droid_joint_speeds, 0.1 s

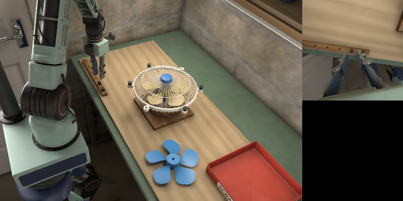R joints -51 30 3 115 -2 35 31, 292 354 99, 0 0 -100, 41 -91 0, 30. Torso joints 393. Base. Camera 6 -619 913, 36 61 -70, 88 -47 5

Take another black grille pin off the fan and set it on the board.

[0.01, -0.49, -0.19, 0.05, 0.13, 0.41, 0.50, 0.78, -0.001, 0.000, 0.000, 0.00]
